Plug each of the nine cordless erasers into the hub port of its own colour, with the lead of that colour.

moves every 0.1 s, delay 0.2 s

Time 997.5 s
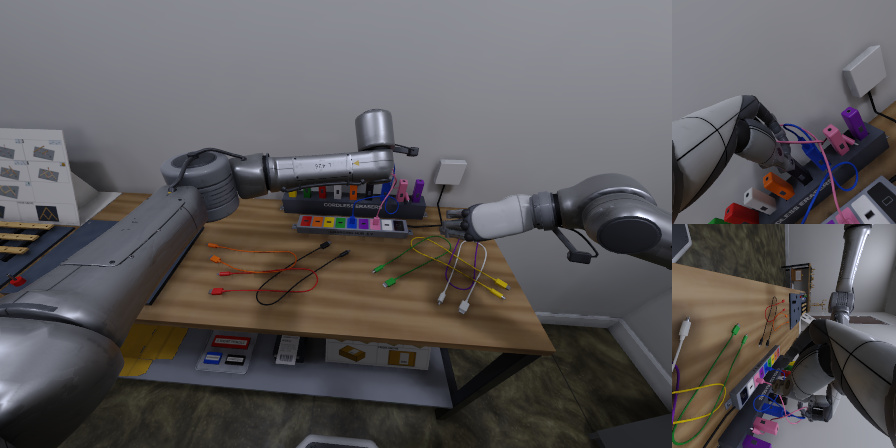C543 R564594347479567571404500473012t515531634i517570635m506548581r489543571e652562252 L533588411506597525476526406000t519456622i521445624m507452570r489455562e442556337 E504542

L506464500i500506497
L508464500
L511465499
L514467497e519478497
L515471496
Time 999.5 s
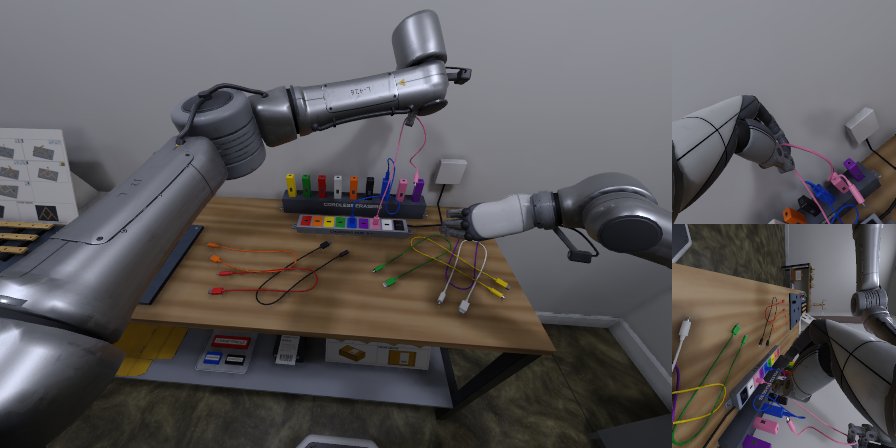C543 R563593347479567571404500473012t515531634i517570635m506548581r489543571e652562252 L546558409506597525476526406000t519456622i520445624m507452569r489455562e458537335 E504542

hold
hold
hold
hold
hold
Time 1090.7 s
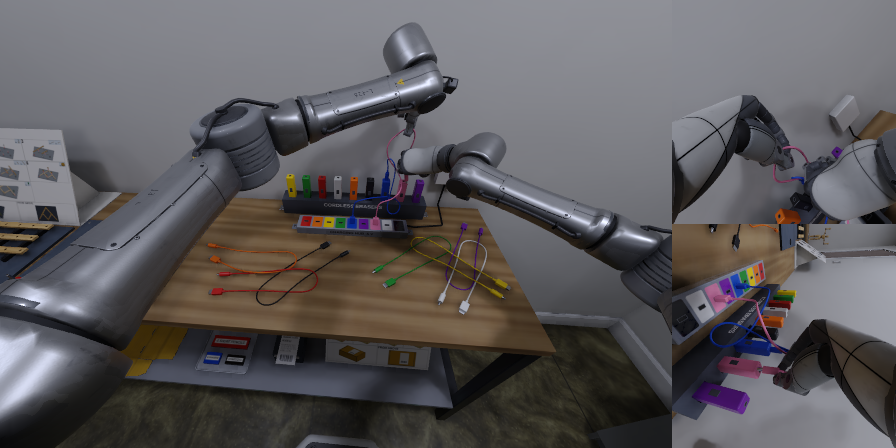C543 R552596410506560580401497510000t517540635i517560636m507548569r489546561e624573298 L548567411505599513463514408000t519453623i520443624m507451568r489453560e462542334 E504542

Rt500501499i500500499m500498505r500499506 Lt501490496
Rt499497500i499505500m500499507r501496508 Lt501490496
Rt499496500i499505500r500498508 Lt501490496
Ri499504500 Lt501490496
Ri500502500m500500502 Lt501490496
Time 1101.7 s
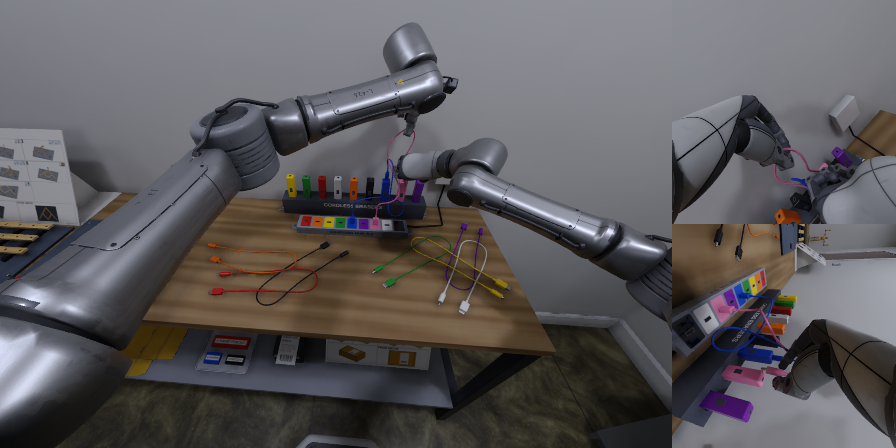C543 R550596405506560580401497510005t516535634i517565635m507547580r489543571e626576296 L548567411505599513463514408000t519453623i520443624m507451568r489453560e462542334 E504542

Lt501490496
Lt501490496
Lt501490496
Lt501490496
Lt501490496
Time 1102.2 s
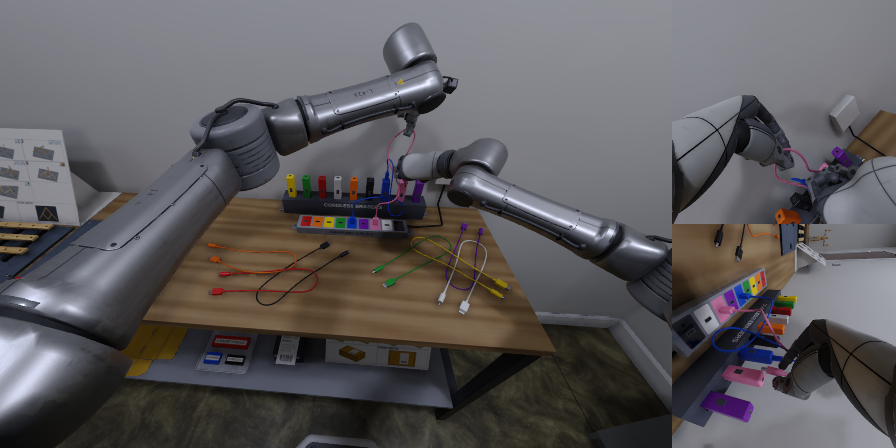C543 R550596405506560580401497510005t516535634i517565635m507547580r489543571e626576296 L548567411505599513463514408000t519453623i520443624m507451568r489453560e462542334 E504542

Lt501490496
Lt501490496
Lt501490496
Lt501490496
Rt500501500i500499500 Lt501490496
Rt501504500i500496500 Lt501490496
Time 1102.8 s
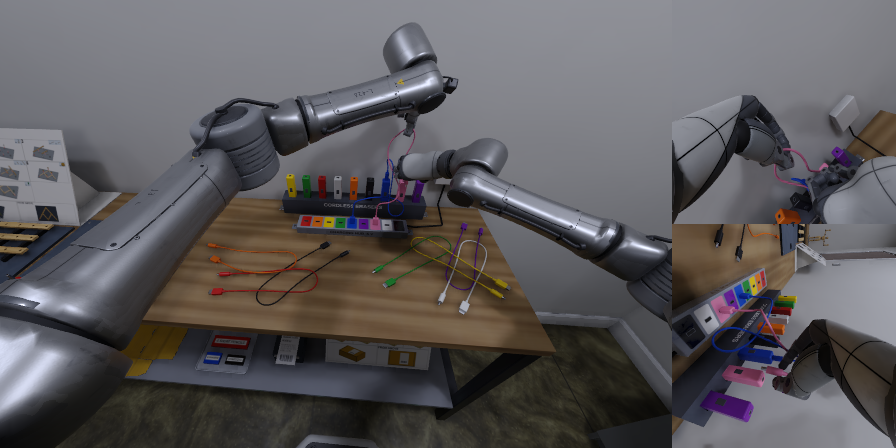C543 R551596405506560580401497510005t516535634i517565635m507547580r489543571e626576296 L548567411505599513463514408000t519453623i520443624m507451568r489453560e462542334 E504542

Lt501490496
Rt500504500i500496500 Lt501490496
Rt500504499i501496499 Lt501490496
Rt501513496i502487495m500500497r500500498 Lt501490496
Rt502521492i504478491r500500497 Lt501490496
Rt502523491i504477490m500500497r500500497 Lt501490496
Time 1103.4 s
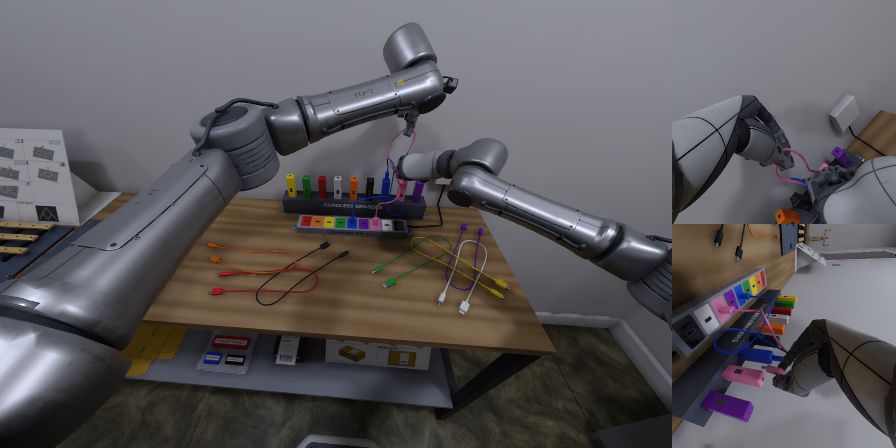C543 R551596405506560580401497510000t517538634i517562636m507547580r489543571e626576296 L548567411505599513463514408000t519453623i520443624m507451568r489453560e462542334 E504542

Rt502522492i504478491m500500497r500500497 Lt501490496
Rt502522492m500500497r500500497 Lt501490496
Rt502522492m500500497r500500497 Lt501490496
Rt502522491m500500497r500501497 Lt501490496
Rt502522491m500500497r500501497 Lt501490496
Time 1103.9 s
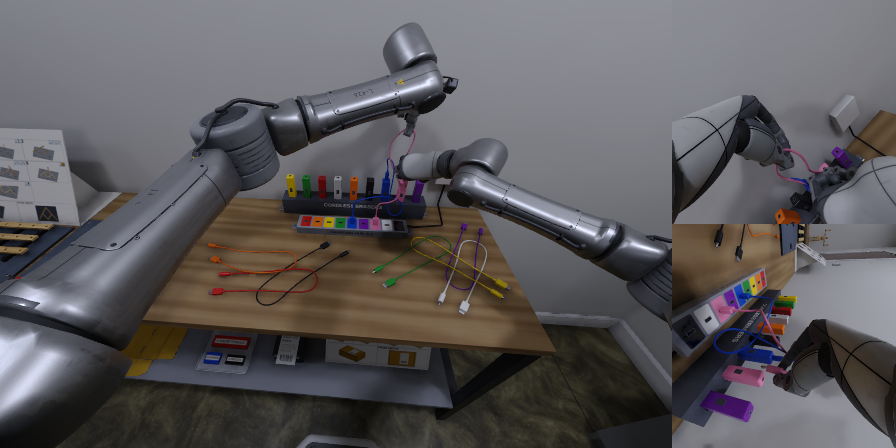C543 R551596405506560580401497510000t517540634i517560635m507548575r489543566e626576296 L548567411505599513463514408000t519453623i520443624m507451568r489453560e462542334 E504542

Rt502522491m500500497r500501497 Lt501490496
Rt502522491m500500497 Lt501490496
Rt502522491m500500497r500501498 Lt501490496
Rt502522491i504478490m500501497 Lt501490496
Rt502519492r500502499 Lt501490496
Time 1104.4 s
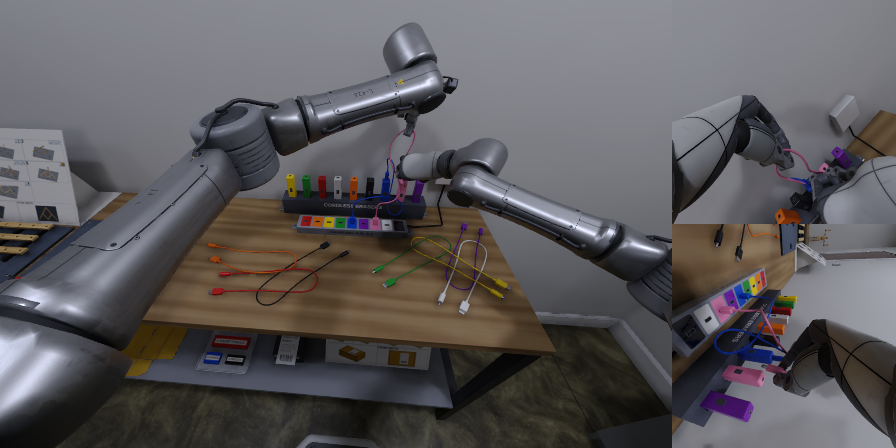C543 R551596405506560580401497510000t517541634i517560635m507548570r489545562e626576296 L548567411505599513463514408000t519453623i520443624m507451568r489453560e462542334 E504542

Rt501517493i503483492 Lt501490496
Rt499495502i498504502m500498512r500498511 Lt501490496
Rt500498502i499501502 Lt501490496
Rt500500502i500499501 Lt501490496
Rt501503501i501495499 Lt501490496
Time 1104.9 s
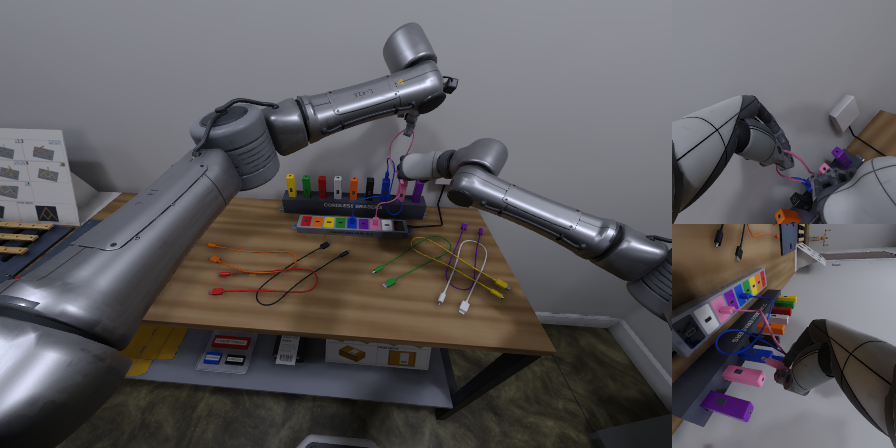C543 R551596405506560580401497510000t517543633i518557635m507547575r489544567e626576296 L548567411505599513463514408000t519453623i520443624m507451568r489453560e462542334 E504542

Rt501505500i501494498 Lt501490496
Rt501507500 Lt501490496
Rt501507498 Lt501490496
Rt502516494i502486495m500500498r500500498 Lt501490496
Rt502520492i503480492m500500496r500500497 Lt501490496
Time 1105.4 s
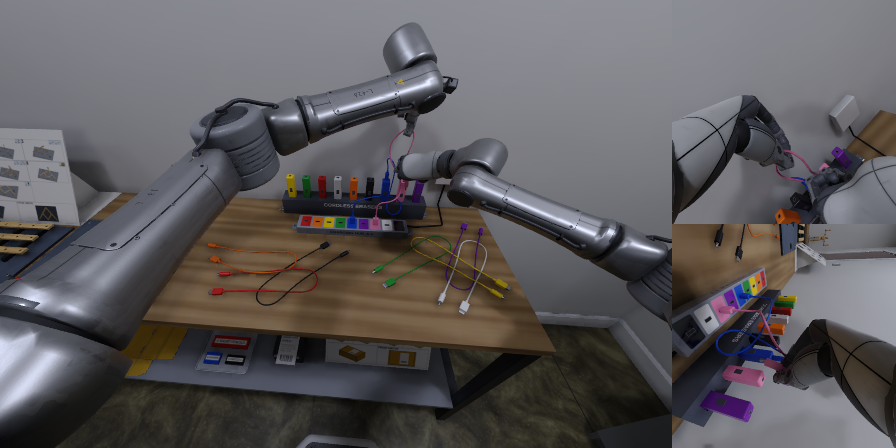C543 R551596405506560580401497510000t517544636i518557636m507547580r489544571e626576296 L548567411505599513463514408000t519453623i520443624m507451568r489453560e462542334 E504542

Rt502518493r500500497 Lt501490496
Rt501513495i501486495m500500497r500500497 Lt501490496
Rt501512496i499487495m500500497r500500497 Lt501490496
Rt501512496m500500497r500500497 Lt501490496
Rt501513496m500500497r500501497 Lt501490496
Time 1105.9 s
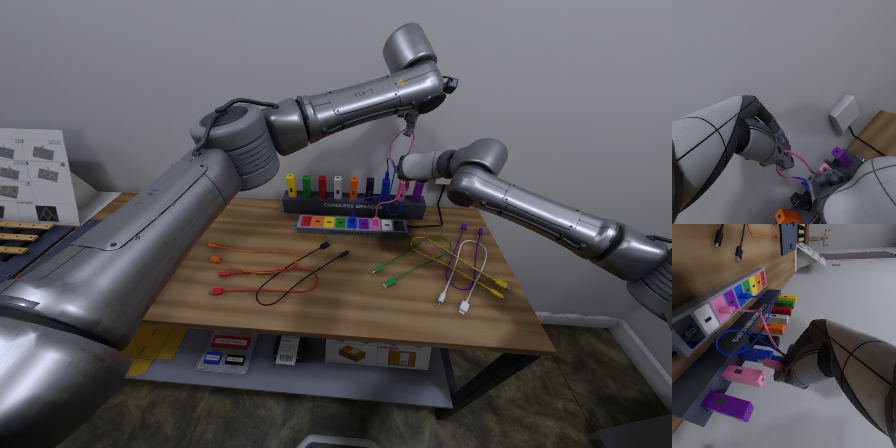C543 R551596405506560580401497510000t518545635i518556636m507547575r489544567e626576296 L548567411505599513463514408000t519453623i520443624m507451568r489453560e462542334 E504542

Rt502515495i502487495m500500497r500501497 Lt501490496
Rt502516495m500500497r500501497 Lt501490496
Rt502516495m500500497r500501497 Lt501490496
Rt502517495i502487495m500501498 Lt501490496
Rt502518495m500501498r500501498 Lt501490496
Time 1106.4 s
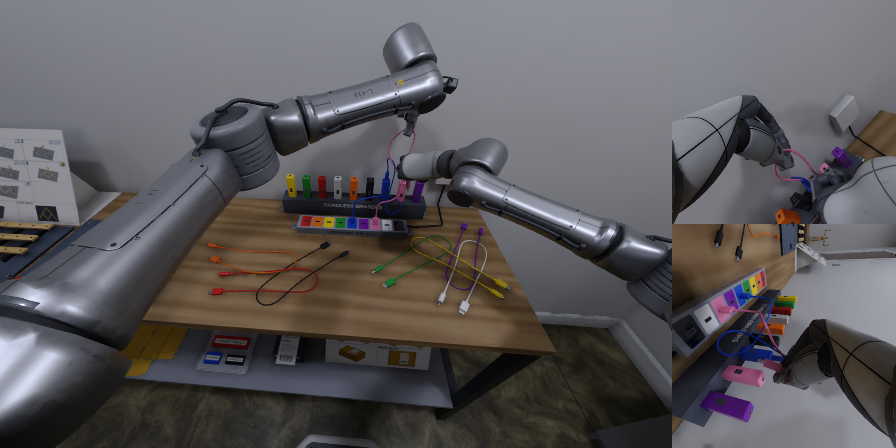C543 R551596405506560580401497510000t517543636i518554635m507547570r489545562e626576296 L548567411505599513463514408000t519453623i520443624m507451568r489453560e462542334 E504542

Rt502518494i502486494m500501499r500501499 Lt501490496
Rt503519494i503485494m500501499 Lt501490496
Rt503520494 Lt501490496
Rt503520494i503484494 Lt501490496
Rt502520493 Lt501490496
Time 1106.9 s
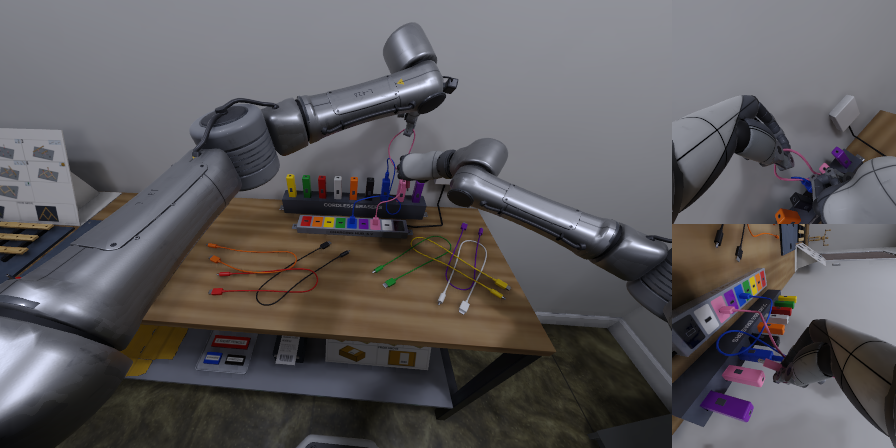C543 R551596405506560580401497510000t517543636i519554635m507549568r489547560e626576296 L548567411505599513463514408000t519453623i520443624m507451568r489453560e462542334 E504542

Rt503521493i503483493 Lt501490496
Rt502522493 Lt501490496
Rt503522492i504482492 Lt501490496
Rt503522492 Lt501490496
Rt503522492i504480492 Lt501490496
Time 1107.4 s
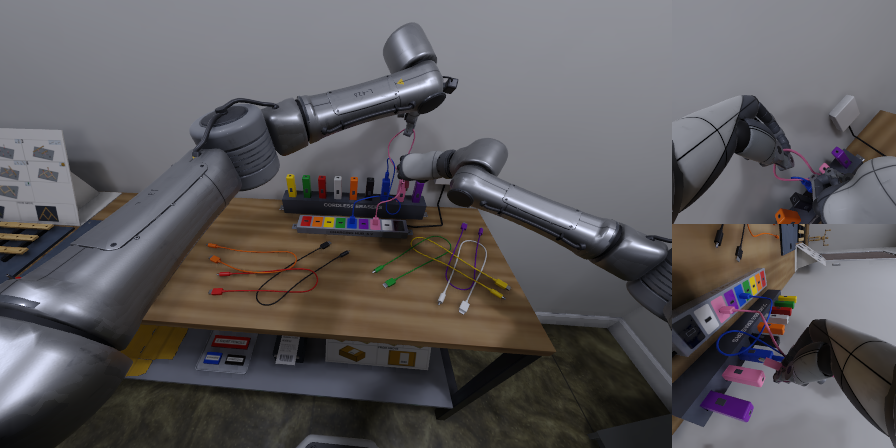C543 R551596405506560580401497510000t517544636i518555635m507549568r489547560e626576296 L548567411505599513463514408000t519453623i520443624m507451568r489453560e462542334 E504542

Rt503522492 Lt501490496
Rt502522492 Lt501490496
Rt503522492i504478491 Lt501490496
Rt503523492 Lt501490496
Rt503523491i504478490 Lt501490496
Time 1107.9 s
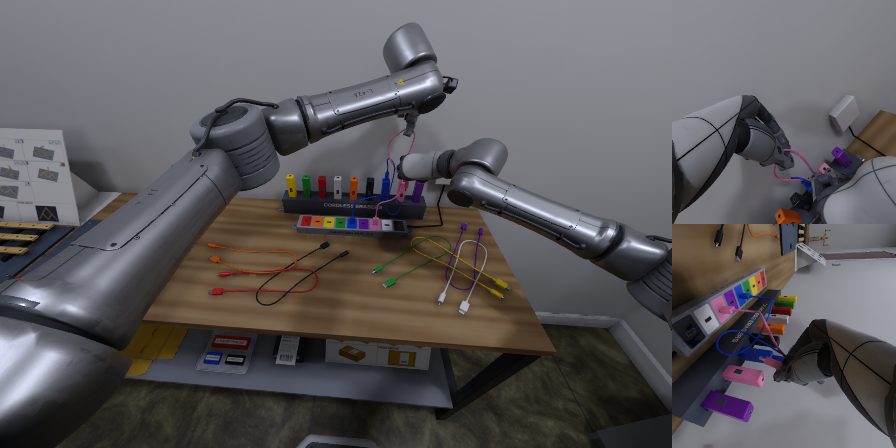C543 R551596405506560580401497510000t517545636i518556636m507549568r489547560e626576296 L548567411505599513463514408000t519453623i520443624m507451568r489453560e462542334 E504542

Rt503524491i504478490 Lt501490496
Rt503525491i504477490 Lt501490496
Rt503525490 Lt501490496
Rt503525490i504476489 Lt501490496
Rt503526490i505476489 Lt501490496
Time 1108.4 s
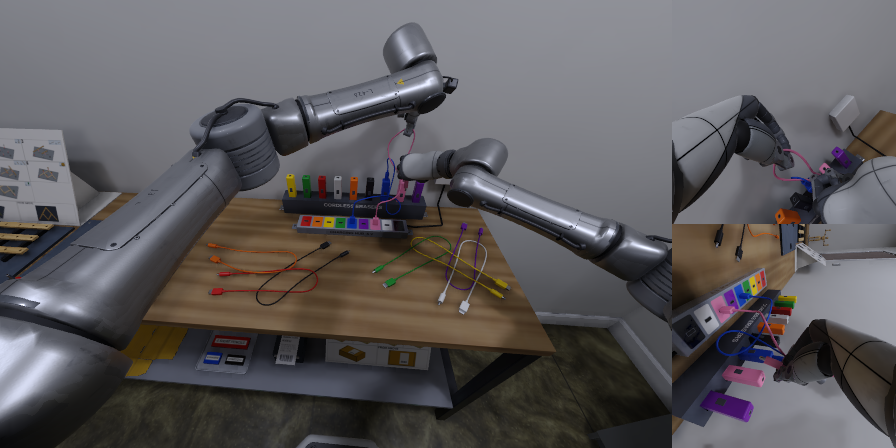C543 R551596405506560580401497510000t517545636i518555636m507549568r489547560e626576296 L548567411505599513463514408000t519453623i520443624m507451568r489453560e462542334 E504542

Rt503526490 Lt501490496
Rt503527489i504475488 Lt501490496
Rt503527489i505475488 Lt501490496
Rt503528489i505474488 Lt501490496
Rt504528489 Lt501490496
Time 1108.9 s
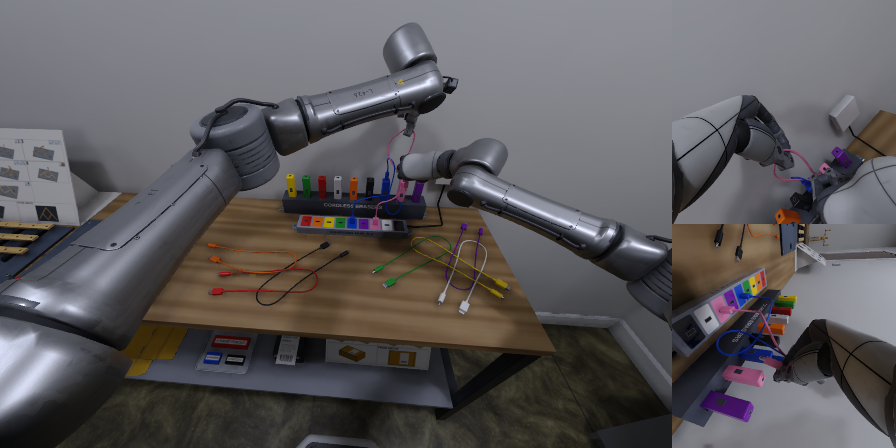C543 R551596405506560580401497510000t517545636i518555636m507549568r489547560e626576296 L548567411505599513463514408000t519453623i520443624m507451568r489453560e462542334 E504542

Rt503524490i504477489m500500501r500500501 Lt501490496
Rt501510495i502492496m500499505r500498505 Lt501490496
Rt499492498i499509500m500501508r500497509 Lt501490496
Rt498486499i498514500m500499510r500499507 Lt501490496
Rm500499508r500499506 Lt501490496
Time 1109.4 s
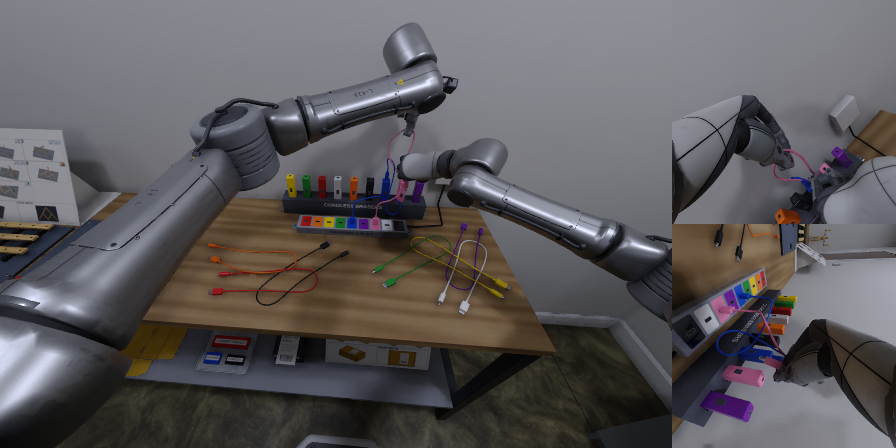C543 R551596405506560580401497510000t517545635i519556635m507548571r489545563e626576296 L548567411505599513463514408000t519453623i520443624m507451568r489453560e462542334 E504542

Lt501490496
Ri499503500 Lt501490496
Lt501490496
Lt501490496
Lt501490496
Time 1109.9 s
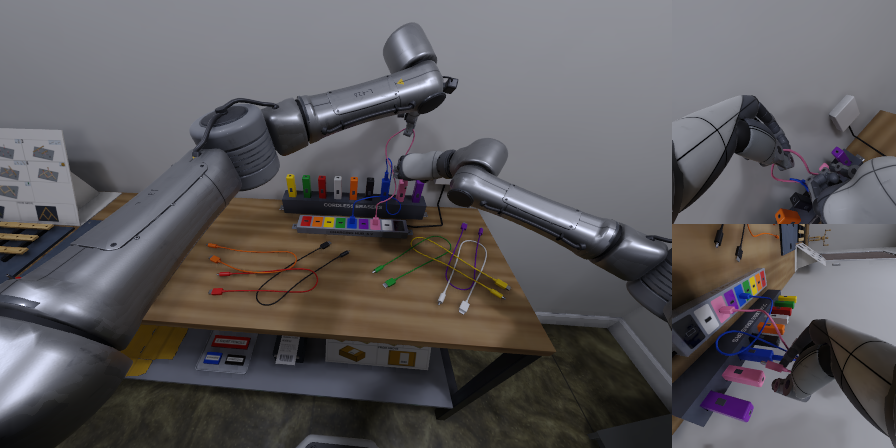C543 R551596405506560580401497510011t515531634i517569635m507547581r489543571e626576296 L548567411505599513463514408000t519453623i520443624m507451568r489453560e462542334 E504542

Lt501490496
Lt501490496
Lt501490496
Lt501490496
R499498498498501500500 Lt501490496
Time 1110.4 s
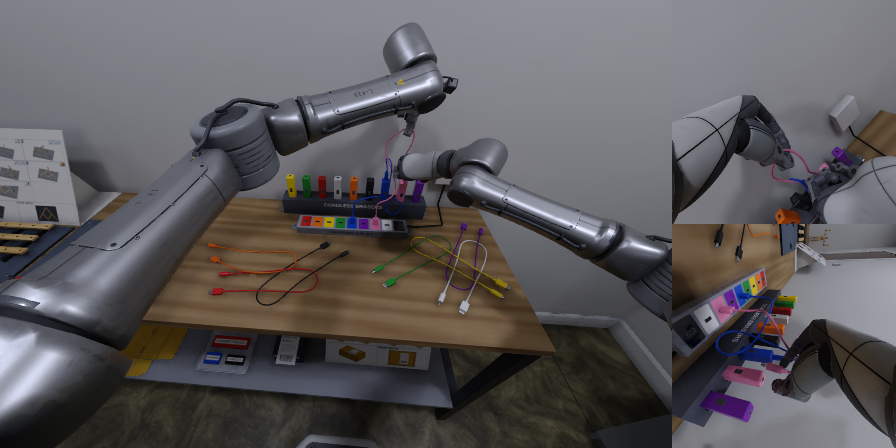C543 R551596405506560580401497510011t515531634i516569635m507547581r489543571e626576296 L548567411505599513463514408000t519453623i520443624m507451568r489453560e462542334 E504542

R498498495495501500500 Lt501490496
R498497493493500500500 Lt501490496
R498497493492500500500 Lt501490496
R498497493491500501500 Lt501490496
R498497493491500501500 Lt501490496
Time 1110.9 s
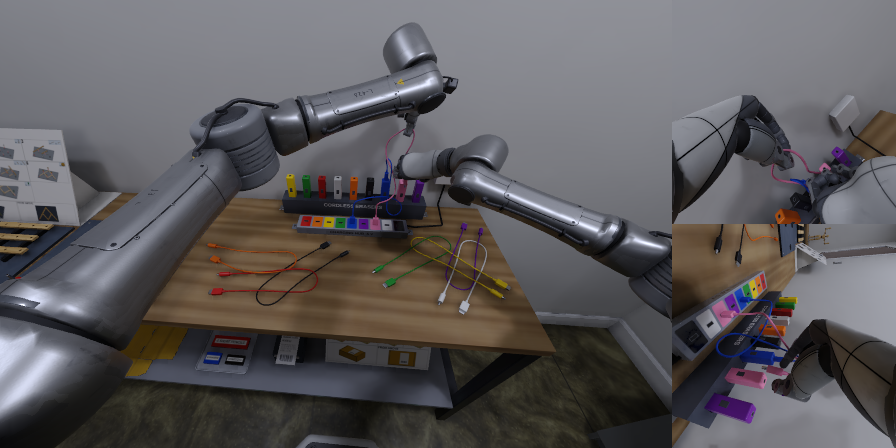C543 R550596403506565575401497510011t515531634i516569635m507547581r489543571e626572296 L548567411505599513463514408000t519453623i520443624m507451568r489453560e462542334 E504542

R498497493491500501500 Lt501490496
R498497493491500500500 Lt501490496
R499497495493500500500 Lt501490496
R499498497 Lt501490496
Lt501490496
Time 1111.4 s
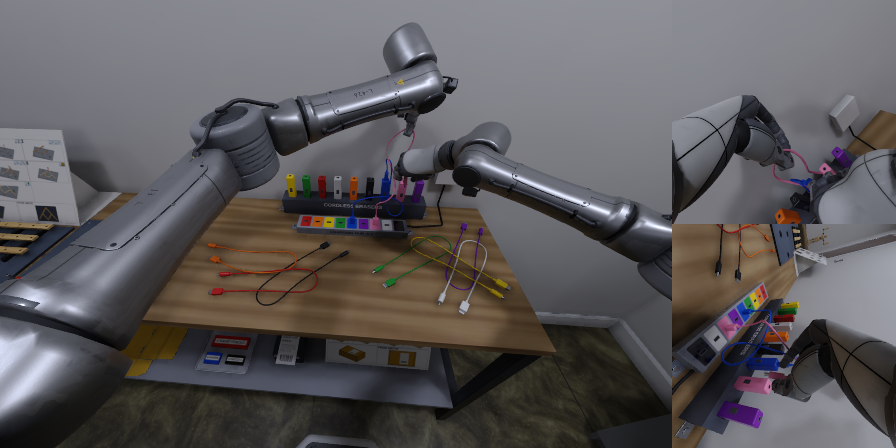C543 R550596400505576564401498511011t515531634i516569635m507547581r489543571e626566298 L548567411505599513463514408000t519453623i520443624m507451568r489453560e462542334 E504542

Lt501490496
Lt501490496
Lt501490496
Lt501490496
Lt501490496
Lt501490496
Lt501490496
Lt501490496
Lt501490496
Lt501490496
Lt501490496
Lt501490496
Lt501490496
Lt501490496
Lt501490496
Lt501490496
Lt501490496
Lt501490496
Lt501490496
Lt501490496
Lt501490496
Lt501490496
Lt501490496
Lt501490496
Lt501490496
Lt501490496
Lt501490496
Lt501490496
Lt501490496
Lt501490496
Lt501490496
Lt501490496
Lt501490496
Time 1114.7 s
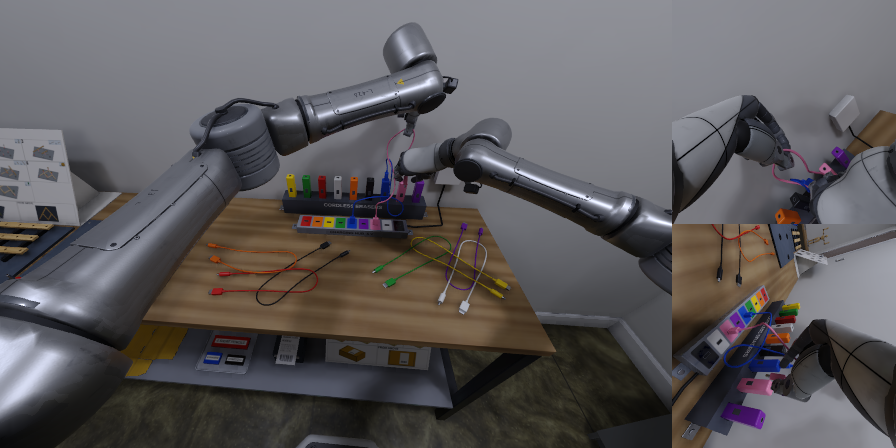C543 R550596399505577563401498511011t515531634i516569635m507547581r489543571e626566298 L548567411505599513463514408000t519453623i520443624m507451568r489453560e462542334 E504542

Lt501490496
Lt501490496
R498498500 Lt501490496
R498499503 Lt501490496
R499499505 Lt501490496
R499500506 Lt501490496
R498499506 Lt501490496
R498499506 Lt501490496
R499499504 Lt501490496
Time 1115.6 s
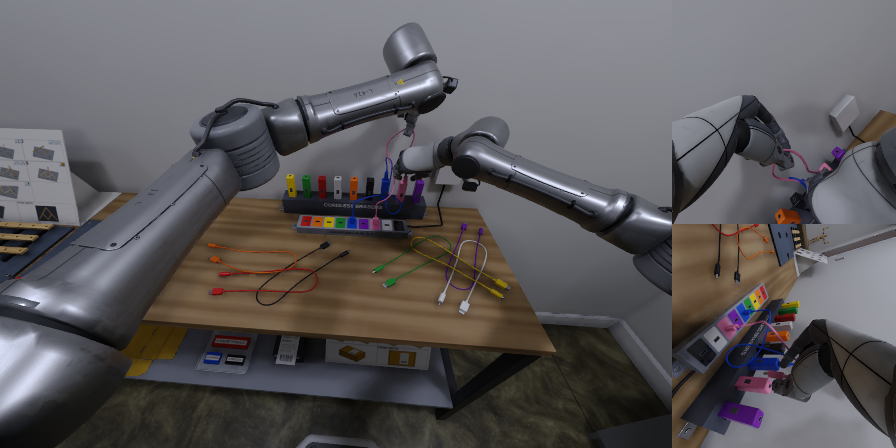C543 R550596402505578563401498511011t515531634i516569635m507547581r489543571e624566300 L548567411505599513463514408000t519453623i520443624m507451568r489453560e462542334 E504542

Lt501490496
R499498499 Lt501490496
R499498499 Lt501490496
Lt501490496
Lt501490496
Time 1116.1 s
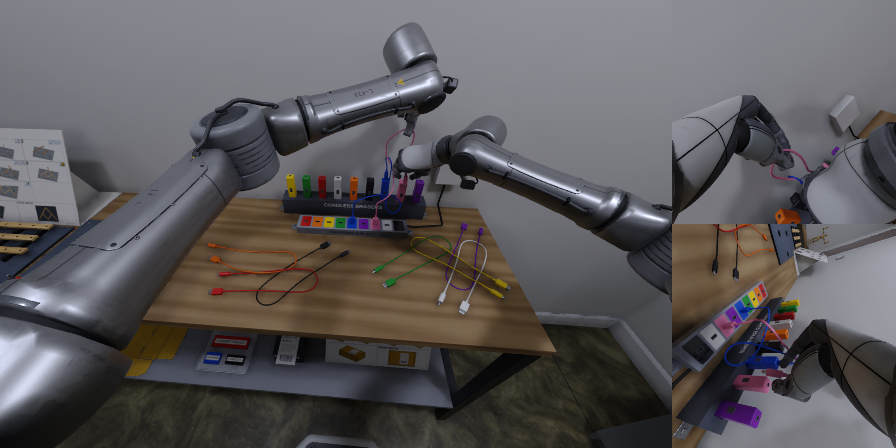C543 R550596404505577563401498511011t515531634i516569635m507547581r489543571e623566301 L548567411505599513463514408000t519453623i520443624m507451568r489453560e462542334 E504542

Lt501490496
Lt501490496
R499499500 Lt501490496
Lt501490496
R499499500 Lt501490496
Lt501490496
Lt501490496
Lt501490496
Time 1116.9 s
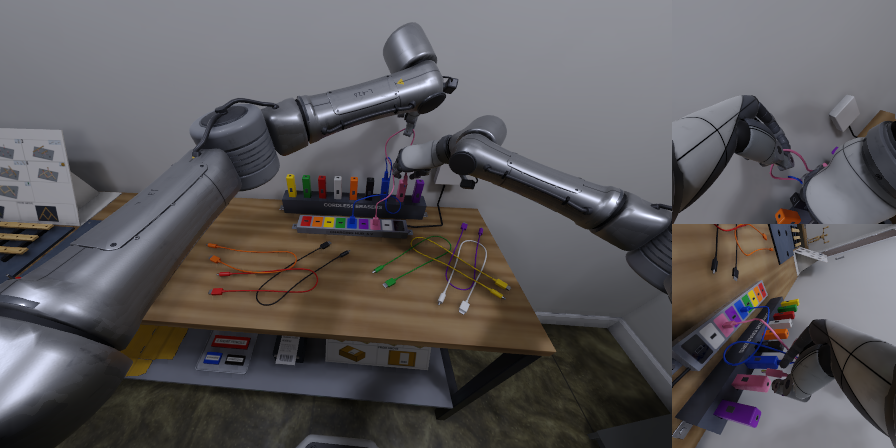C543 R550596404505577563401498511011t515531634i516569635m507547581r489543571e623566301 L548567411505599513463514408000t519453623i520443624m507451568r489453560e462542334 E504542

Lt501490496
Lt501490496
Lt501490496
Lt501490496
R499499500 Lt501490496
R500499500 Lt501490496
Lt501490496
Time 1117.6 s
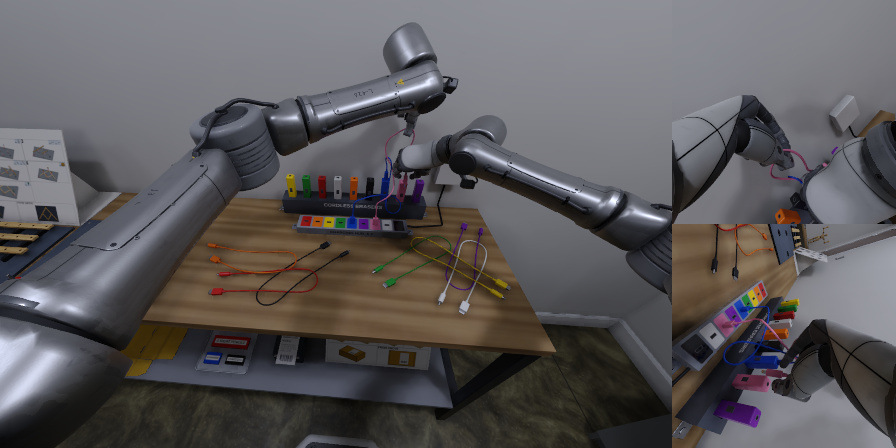C543 R550596404505577563401498511011t515531634i516569635m507547581r489543571e623566301 L548567411505599513463514408000t519453623i520443624m507451568r489453560e462542334 E504542

R499499499 Lt501490496
Lt501490496
Lt501490496
Lt501490496
Lt501490496
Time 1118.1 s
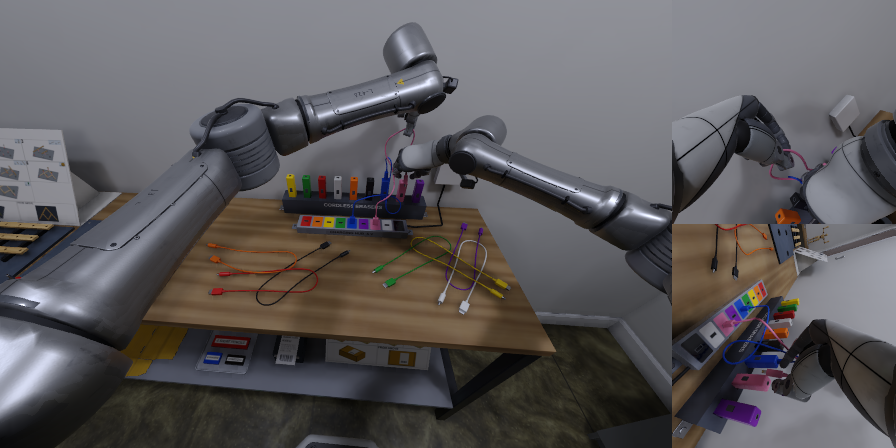C543 R550596405505577563401498511011t515531634i516569635m507547581r489543571e623566301 L548567411505599513463514408000t519453623i520443624m507451568r489453560e462542334 E504542

Lt501490496
Lt501490496
Lt501490496
Lt501490496
Lt501490496
Lt501490496
Lt501490496
Lt501490496
Lt501490496
Lt501490496
Lt501490496
Lt501490496
Lt501490496
Lt501490496
Lt501490496
Lt501490496
Lt501490496
Lt501490496
Lt501490496
Lt501490496
Lt501490496
Rt500501500i500499500 Lt501490496
Rt501505500i500496500 Lt501490496
R499499500t501506500i500495500 Lt501490496
Rt501505500i501495500 Lt501490496
Rt501505500i501495500 Lt501490496
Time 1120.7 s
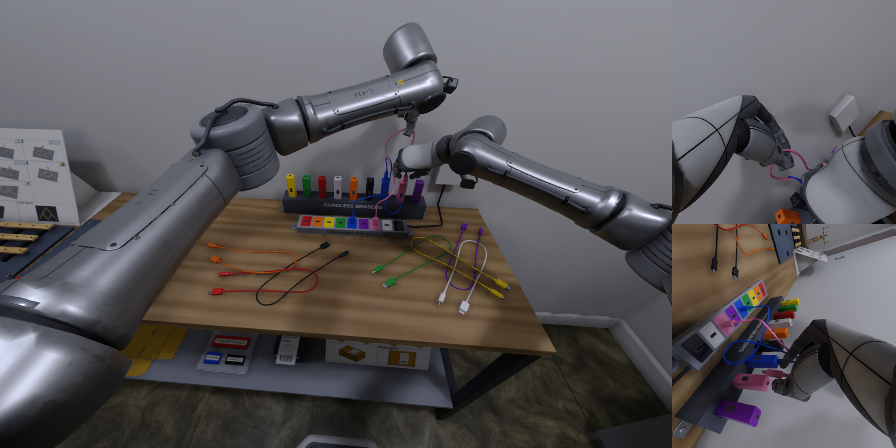C543 R550596405505577563401498511007t516534634i517567636m507547580r489543571e623566301 L548567411505599513463514408000t519453623i520443624m507451568r489453560e462542334 E504542

Rt501504500i501495500 Lt501490496
Rt500501499i500498499 Lt501490496
Rt501509497i501491497m500500498r500500499 Lt501490496
Rt502516495i503484495m500500496r500500497 Lt501490496
Rt502520494i503482494 Lt501490496
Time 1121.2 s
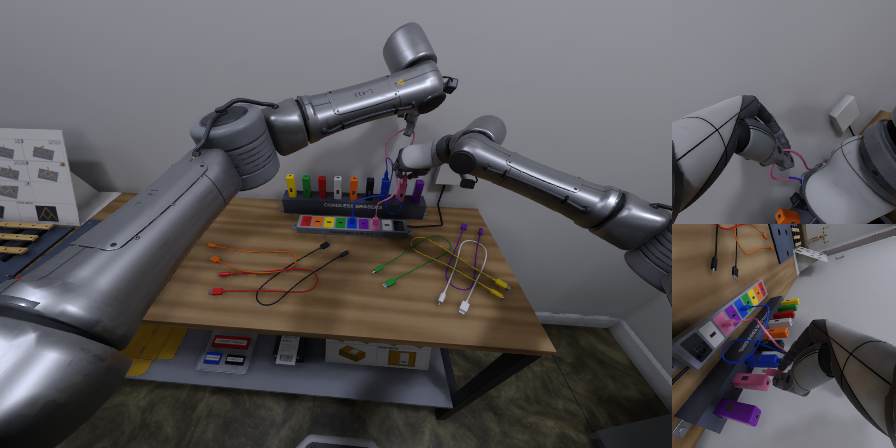C543 R550596405505577563401498511001t516538634i517562635m507547580r489543571e623566301 L548567411505599513463514408000t519453623i520443624m507451568r489453560e462542334 E504542

Rt502519494i503482493m500500497r500500497 Lt501490496
Rt502518494m500500497r500500497 Lt501490496
Rt502519494m500500497r500500497 Lt501490496
Rt502519494i502482493m500500497r500501497 Lt501490496
Rt502519493m500500497r500501497 Lt501490496
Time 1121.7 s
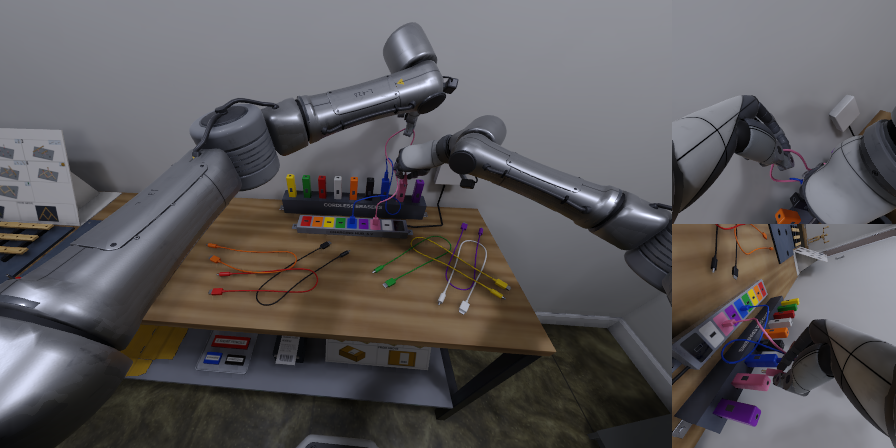C543 R550596405505577563401498511000t517539635i519561636m507547574r489544566e623566301 L548567411505599513463514408000t519453623i520443624m507451568r489453560e462542334 E504542

Rt502519493m500500497r500501497 Lt501490496
Rt502519493i501481492m500500497r500501497 Lt501490496
Rt502519493m500500497 Lt501490496
Rt502519493m500501497r500501498 Lt501490496
R499496501502500500500t502519493r500501499 L500500499t501490496
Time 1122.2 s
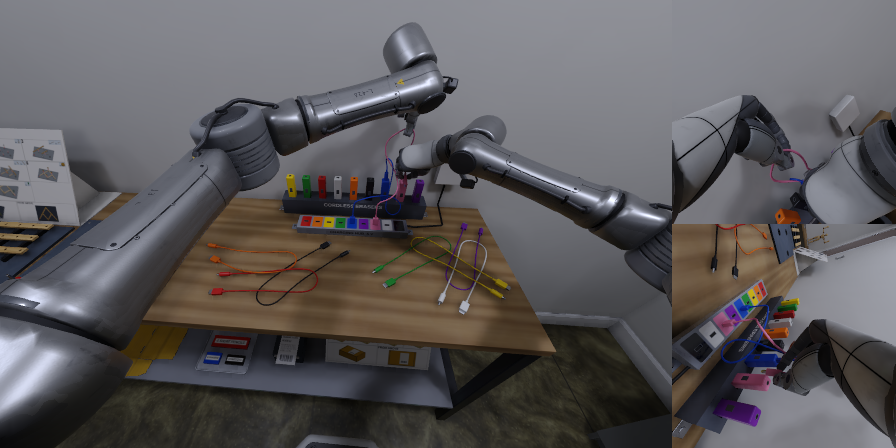C543 R550596405505577563401498511000t517539635i517561636m507548569r489545561e623566301 L548567411505599513463514408000t519453623i520443624m507451568r489453560e462542334 E504542

R499493503506500500500t502519493e500500500 L502502500t501490496
R500493505510500499500t502519493 L504504501t501490496
R501496507513500499500t502519493 L504504501t501490496
R500499508513500499500t502519493 L503503500t501490496
R499501508512500499500t502519493 L501502500t501490496
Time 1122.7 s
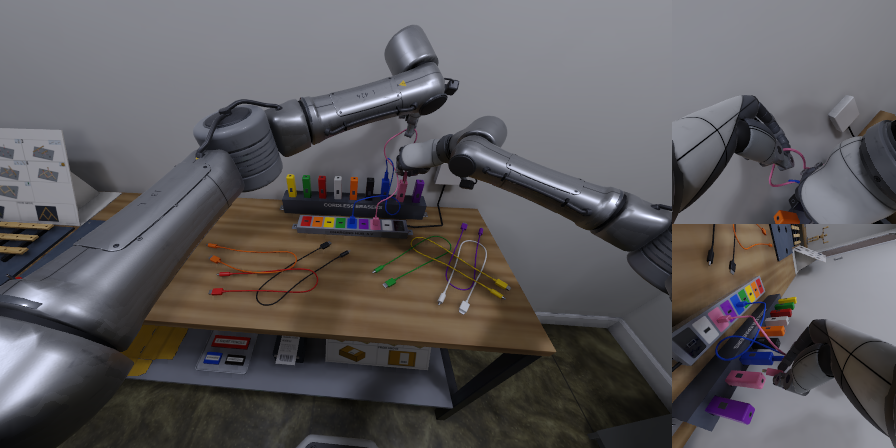C543 R551594408506569572401497511000t517539635i517561636m507549568r489546560e624568300 L550569412505599513463514408000t519453623i520443624m507451568r489453560e465542333 E504542

R499502507509500499500t502519493i503481493 L500501500t501490496
R499503505506500500500t502519493 Lt501490496
R499502503504500500500t502519493 Lt501490496
Rt502519493 Lt501490496
Rt502519493 Lt501490496
